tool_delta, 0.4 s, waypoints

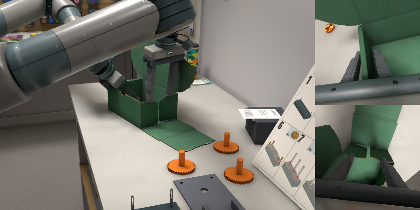R 10 398 1126, -9 99 13, -77 1 -63, 74. L -89 478 1319, 49 73 48, 57 16 -81, 34. Base. Camera 501, 0 36 93, 100 -1 0

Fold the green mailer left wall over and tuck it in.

R517519473498502477460 L502505504497502490486 B500500499
